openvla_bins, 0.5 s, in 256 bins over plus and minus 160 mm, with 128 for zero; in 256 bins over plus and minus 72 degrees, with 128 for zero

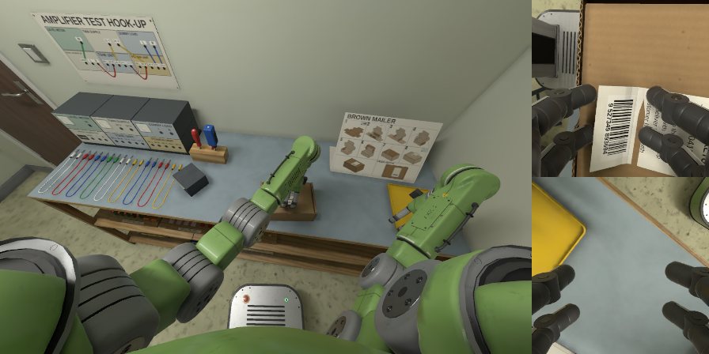R 495 146 647, 5 53 85, -86 45 -23, 70, tips 18 -43 145, 18 43 145, -18 43 145, -18 -43 145. L 81 96 763, -21 74 64, -5 -66 75, 38, tips 18 28 147, 18 -27 147, -18 -27 147, -18 24 145. Base. Camera 783, 0 -58 -81

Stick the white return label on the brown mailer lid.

128 128 128 128 128 128 142 128 128 128 128 128 128 128 128 128 128 128 128 128 132 123 128 128 128 119 128 131 128 128 124 128 128 125 128 128 140 128 128 128 128
